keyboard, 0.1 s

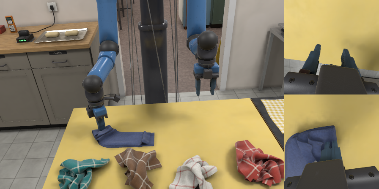R -234 723 879, 0 100 0, -46 0 89, 4. L 226 596 922, 0 100 -8, -100 0 1, 50. Base. Camera 1547, -4 54 84, 100 7 0

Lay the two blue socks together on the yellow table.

R> d3 s6 z3
